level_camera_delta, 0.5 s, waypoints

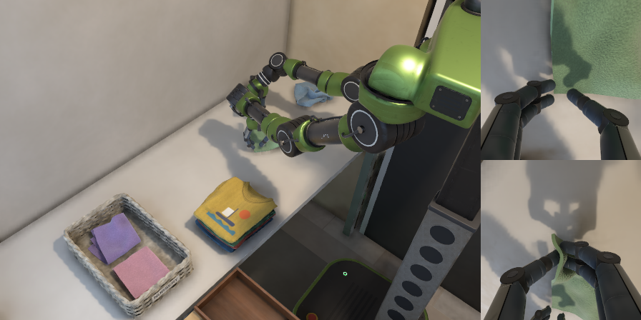R 54 1184 1425, -20 98 -7, 93 21 31, 0, tips 0 -4 141, 12 7 144, -12 7 144. L 74 1194 1251, -2 100 0, 100 2 6, 16, tips 0 17 146, 12 -16 147, -12 -16 147. Base. Camera 2050, 1 72 70, 100 -1 0

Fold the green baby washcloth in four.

R500500500500499499500t500521487i500481490m500484492 L512490500500500503514t500508500i500492500m500492500 B500500500
